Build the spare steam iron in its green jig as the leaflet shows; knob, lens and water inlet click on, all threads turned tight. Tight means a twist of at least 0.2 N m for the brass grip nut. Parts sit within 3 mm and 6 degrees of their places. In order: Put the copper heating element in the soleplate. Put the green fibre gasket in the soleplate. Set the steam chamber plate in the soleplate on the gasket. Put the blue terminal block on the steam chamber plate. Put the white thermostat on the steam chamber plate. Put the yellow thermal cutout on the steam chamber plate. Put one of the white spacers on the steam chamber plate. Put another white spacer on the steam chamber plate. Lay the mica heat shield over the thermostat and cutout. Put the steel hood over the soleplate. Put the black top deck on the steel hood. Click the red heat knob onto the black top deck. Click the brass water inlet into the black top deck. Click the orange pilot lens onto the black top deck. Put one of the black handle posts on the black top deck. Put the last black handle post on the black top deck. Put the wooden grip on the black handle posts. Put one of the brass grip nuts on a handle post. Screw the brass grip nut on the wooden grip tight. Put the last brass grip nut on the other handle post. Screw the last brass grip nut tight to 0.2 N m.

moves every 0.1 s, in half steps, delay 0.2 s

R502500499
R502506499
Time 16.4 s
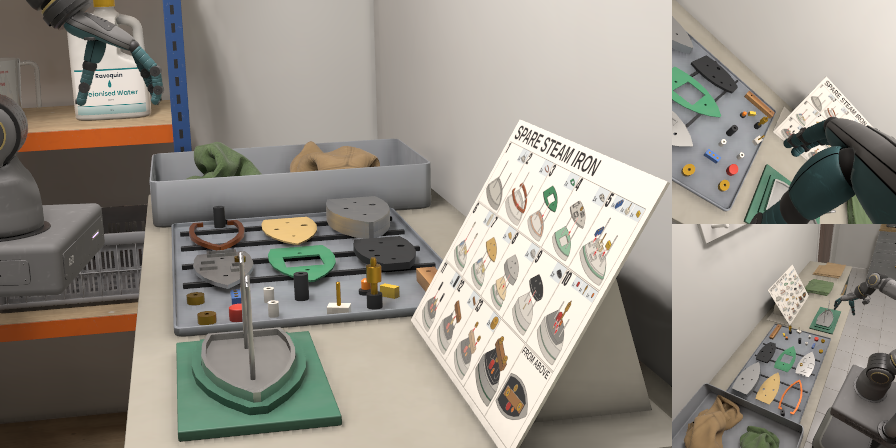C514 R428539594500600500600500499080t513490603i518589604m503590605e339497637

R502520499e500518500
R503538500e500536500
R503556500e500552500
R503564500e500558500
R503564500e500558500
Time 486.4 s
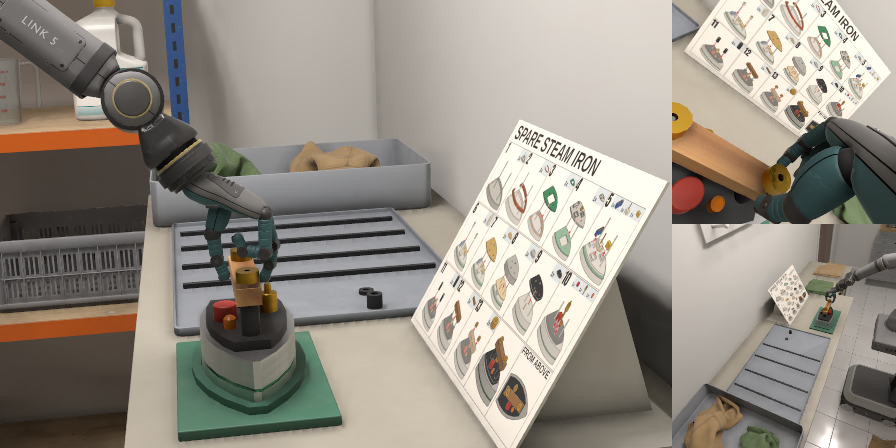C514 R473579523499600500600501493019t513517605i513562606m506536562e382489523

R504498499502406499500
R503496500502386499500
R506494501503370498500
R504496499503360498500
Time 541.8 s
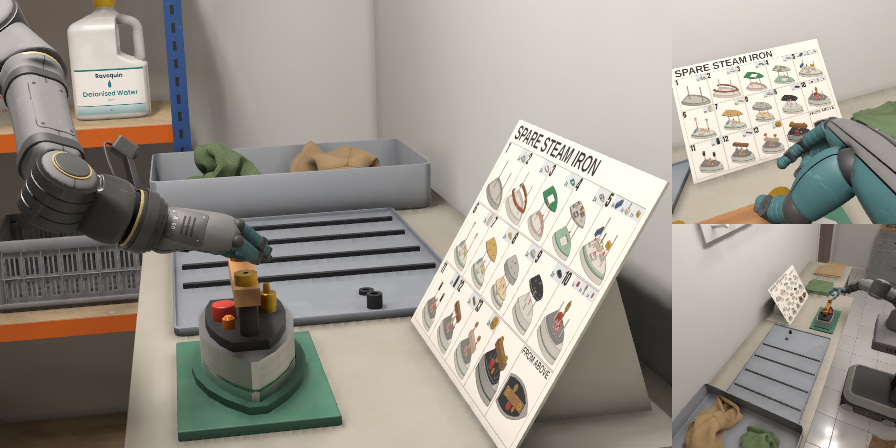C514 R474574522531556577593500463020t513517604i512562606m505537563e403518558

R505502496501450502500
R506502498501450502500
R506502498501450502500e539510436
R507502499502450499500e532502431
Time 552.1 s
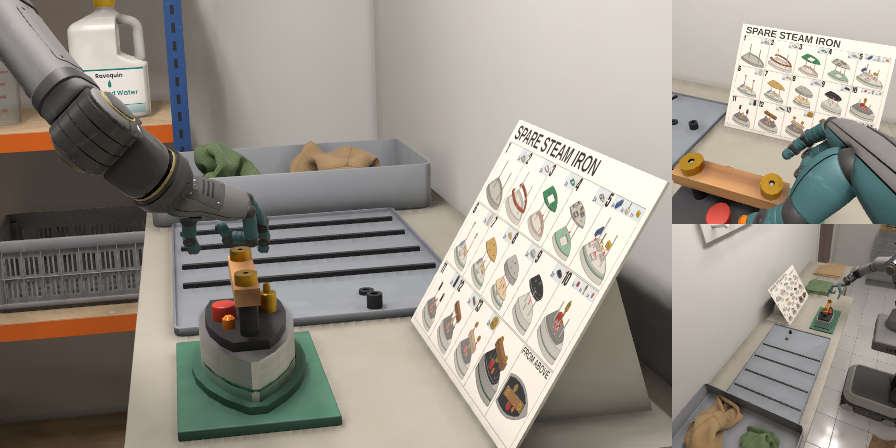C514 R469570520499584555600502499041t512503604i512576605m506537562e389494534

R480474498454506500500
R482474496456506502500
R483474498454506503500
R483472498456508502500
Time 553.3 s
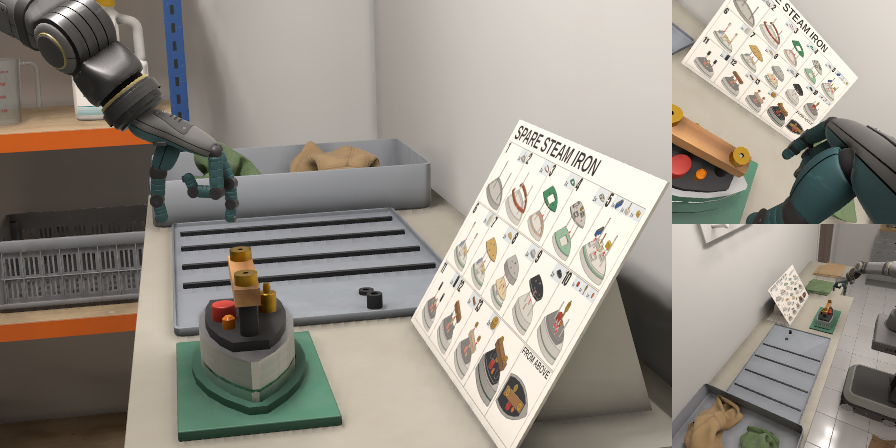C514 R462561518500600501599500488041t512503604i512576605m506537562e369495554

hold
hold
hold
hold
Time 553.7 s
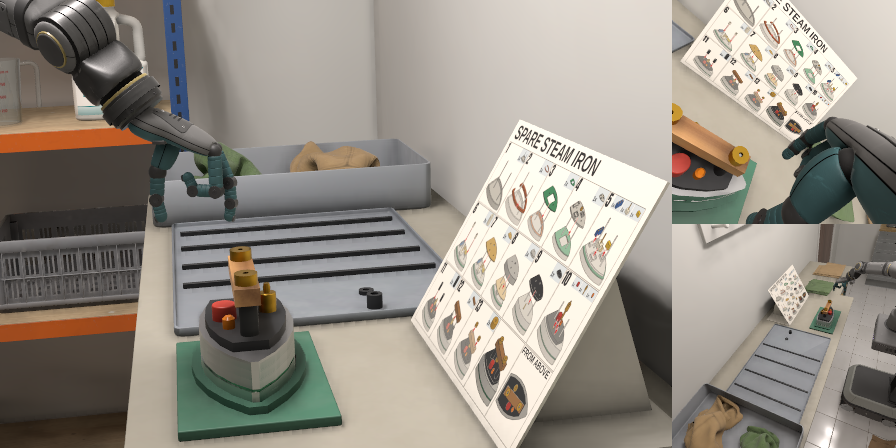C514 R462561518500600500599500488041t512503604i512576605m506537562e369495554

hold
hold
hold
hold
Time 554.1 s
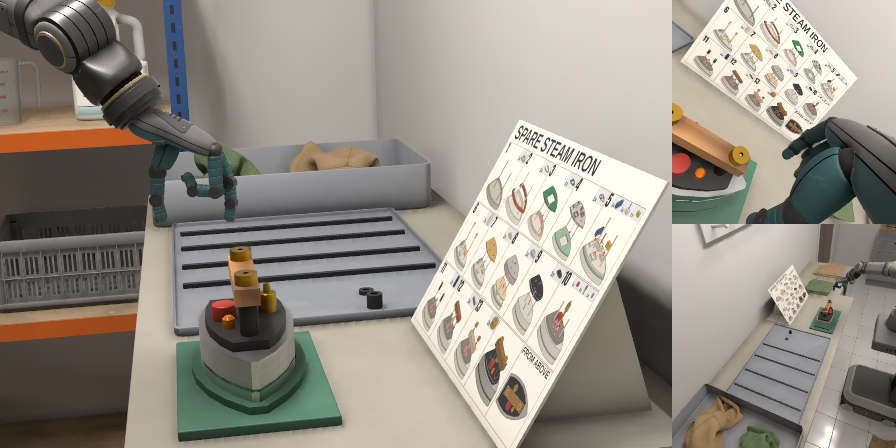C514 R462561518500600500599500488041t512503604i512576605m506537562e369495554

done
